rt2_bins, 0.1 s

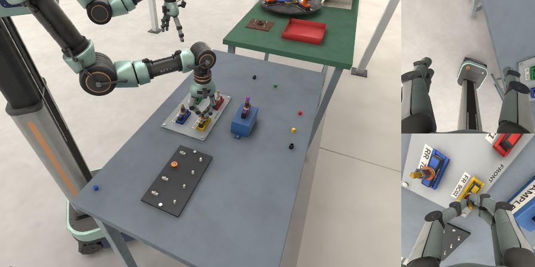R 484 -232 889, 1 0 -100, 99 -14 1, 2, tips 0 -10 145, 12 10 145, -12 9 146. L 509 259 994, 0 0 -100, 31 -95 0, 126, tips 0 75 145, 12 -74 147, -12 -74 147. Base. Camera 231 -929 1512, 23 67 -70, 94 -33 0

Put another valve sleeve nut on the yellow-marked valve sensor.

0 129 129 128 128 128 85 255 128 128 128 128 128 128 128 128 128 128 128 128 128 128 128 0 128 128 128 128 128 128 128 128 128 128 128 128
